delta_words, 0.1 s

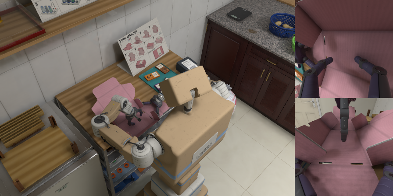R -13 1478 1168, -66 37 -65, -70 0 72, 126, tips 0 -102 126, 0 103 128. L -65 1451 1111, 27 91 31, -61 41 -68, 56, tips 0 36 146, 0 -37 146. Base. Camera 1484, 0 75 67, 100 0 0

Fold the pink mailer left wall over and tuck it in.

R left 2 up 7 near 2 tipaway 0t500500500i500499500 L down 8 near 1 tipaway 1 tipright 1 open 12t500513502i500500500 B500500500
